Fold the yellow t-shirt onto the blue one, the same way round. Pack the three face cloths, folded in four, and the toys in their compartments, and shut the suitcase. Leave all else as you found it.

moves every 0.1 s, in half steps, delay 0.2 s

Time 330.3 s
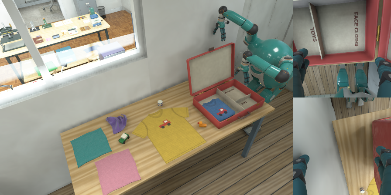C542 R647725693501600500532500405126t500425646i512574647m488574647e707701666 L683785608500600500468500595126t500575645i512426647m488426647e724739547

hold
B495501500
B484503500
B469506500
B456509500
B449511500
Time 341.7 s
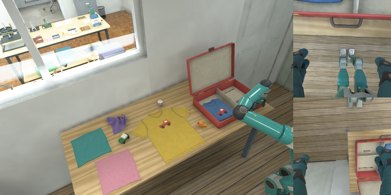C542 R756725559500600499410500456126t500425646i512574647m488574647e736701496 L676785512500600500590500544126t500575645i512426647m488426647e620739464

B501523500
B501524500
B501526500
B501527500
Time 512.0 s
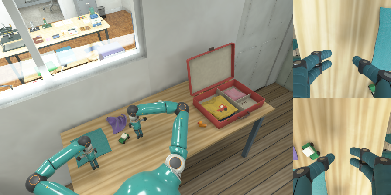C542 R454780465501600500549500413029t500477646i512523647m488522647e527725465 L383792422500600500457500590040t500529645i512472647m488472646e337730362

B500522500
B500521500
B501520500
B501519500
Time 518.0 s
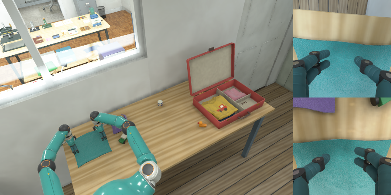C542 R381820496500600500548500412047t500468646i512532647m488532647e445753458 L333819471500600500451500587047t500533645i512469647m488468646e333754396

hold
hold
R500500500 L500502500
R500508500 L500510500
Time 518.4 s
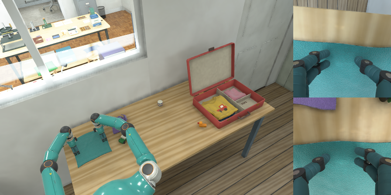C542 R381824497500600500548500412047t500468646i512532647m488532647e444755458 L332824471500600500452500587047t500533645i512468647m488468646e334757397

R500516500500502502500 L500518498
R500522500 L500522500
R502520500 L498522500
R500516500 L500516500
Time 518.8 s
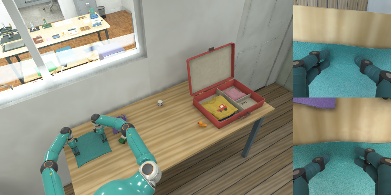C542 R381826497499600500547501412047t500468646i512532647m488532647e444756458 L332826471500600500451500587047t500533645i512468647m488468646e334758397

R500510500 L500510498
R500508500
R500508500 Lm500499501
hold
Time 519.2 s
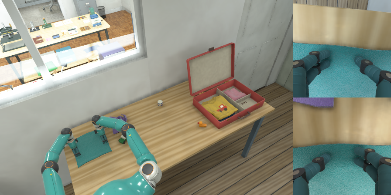C542 R381829497499600500547501412047t500468646i512532647m488531647e444758458 L332828471500600500451500587047t500533645i512469646m488469646e334759397

Li500499501
R498508502t500499499m500501500 L498508500t500499500
hold
R500508500 Li500498501m500498501
hold
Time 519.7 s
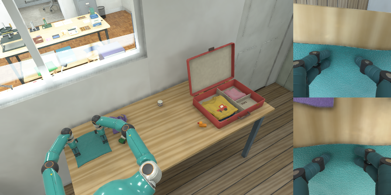C542 R381829497499600500547500412047t500467645i512532646m488532646e444759458 L332828471500600500451500587047t500533645i512469646m488469646e334759397

hold
Rt500503501i500496501m500497501 Lt500496500i500503500m500503500
Rt500504500m500496500 Lt500495500i500505500m500505500
Rt500504500i500495500m500496500 Lt500495500
Rt500505500i500494500m500495500 Lt500495500i500505500m500505500
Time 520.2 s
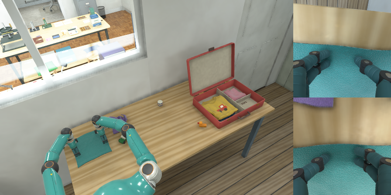C542 R381829496499600500547500412047t500467645i512531646m488531646e444758458 L332828471500600500451500587046t500532645i512469647m488469647e334759398

L498508502t500495500i500505500m500505500
Rt500505500i500495500m500496500 Lt500495500i500505500m500505500
Rt500505500i500495500m500496500 Lt500495500i500505500m500505500
Rt500505500i500495500m500496500 Lt500495500i500505500m500505500
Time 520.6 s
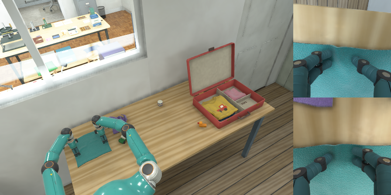C542 R381829496499600500547500412037t500472645i512527647m488527646e444758458 L332828471500600500451500587036t500526645i512473646m488473647e334759397

Rt500505500i500495500m500496500 Lt500495500m500505500
Rt500505500i500495500m500496500 Lt500495500i500504500m500504500
Rt500505500i500496500m500496500 Lt500495500i500504500m500504500
Rt500505500i500496500 Lt500495500i500504500m500504500
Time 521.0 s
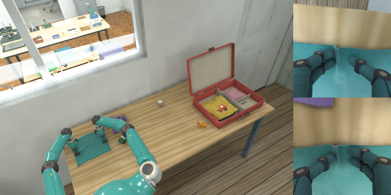C542 R381829496499600500547500412027t500478645i512522646m488523646e444758458 L332828471500600500451500587026t500521646i512478646m488478646e334759397

R500508502t500505500i500496500m500496500 Lt500495500i500504500m500504500
Rt500505500i500496501m500497501 Lt500495500i500504501m500504501
Rt500505500i500496501m500497501 Lt500494500m500504501
Rt500505500i500496500m500496500 Lt500494500i500505500m500505500
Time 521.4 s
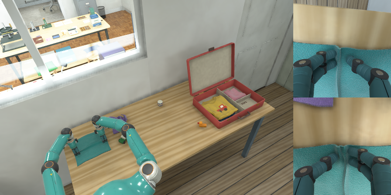C542 R381829496499600500547501412018t500483645i512518646m488519646e444758458 L332828471500600500451500587017t500516646i512482646m488482646e334759397

R500510502t500505500i500495500m500495500 Lt500494500i500506500m500506500
Rt500505500i500495500m500495500 Lt500493499i500506499m500507499
Rt500505500i500495500m500496500 Lt500499499i500506499m500507499
Rt500506500i500495500m500495500 Li500506499m500507499
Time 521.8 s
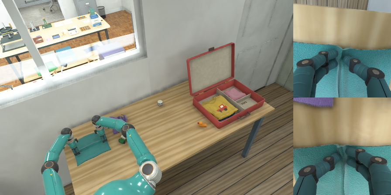C542 R381829496499600500547501412007t500489646i512513647m488515646e444758458 L332828471500600500451500587008t500510646i512485647m488485647e334759397

R500508502t500501500i500494500m500495500 L498508500m500502499
Rt500500499i500499500m500494500 Li500506500
Ri500499499m500493499 Li500506500
Rm500493499 Li500506500
